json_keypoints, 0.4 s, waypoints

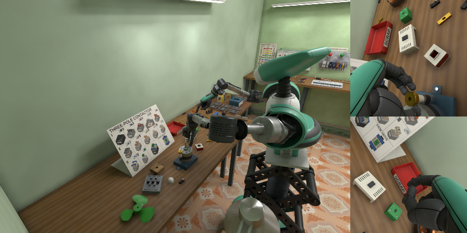R 492 -168 999, 0 -1 -100, 94 34 0, 0, tips 33 78 94, 29 110 121, 5 40 64, -10 37 58, -22 37 55. L 485 132 917, 5 19 -98, -47 87 14, 26, tips 15 -26 124, 24 -67 126, 6 -68 125, -10 -40 65, -22 -39 58. Base. Camera 112 1028 1578, 42 -79 -44, -89 -45 -4
{"right": {"points": [492.1, -166.9, 1119.0, 482.8, -171.4, 999.1, 501.5, -164.6, 999.0], "thumb": [33.2, 78.2, 94.3], "index": [29.2, 110.1, 121.4], "middle": [5.4, 40.0, 64.1], "ring": [-9.8, 37.4, 58.3], "little": [-22.1, 37.2, 54.6]}, "left": {"points": [479.6, 110.1, 1035.0, 474.2, 152.6, 920.5, 495.9, 112.2, 913.9], "thumb": [15.5, -26.2, 124.0], "index": [23.6, -67.4, 125.7], "middle": [6.4, -67.7, 125.1], "ring": [-9.8, -39.9, 64.9], "little": [-21.8, -39.1, 57.7]}, "base": [0.0, 0.0, 0.000]}

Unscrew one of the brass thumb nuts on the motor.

{"right": {"points": [491.5, -167.3, 1118.6, 482.2, -171.8, 998.6, 501.0, -164.9, 998.5], "thumb": [33.1, 78.3, 94.1], "index": [28.5, 109.4, 120.9], "middle": [5.3, 40.0, 64.3], "ring": [-9.8, 37.2, 58.2], "little": [-22.0, 37.2, 54.5]}, "left": {"points": [480.8, 108.4, 1035.0, 492.2, 152.3, 921.6, 479.7, 108.9, 912.8], "thumb": [15.7, -25.9, 124.0], "index": [23.6, -67.5, 125.2], "middle": [6.4, -68.2, 126.0], "ring": [-9.9, -40.2, 66.1], "little": [-21.2, -39.1, 58.8]}, "base": [0.0, 0.5, 0.000]}
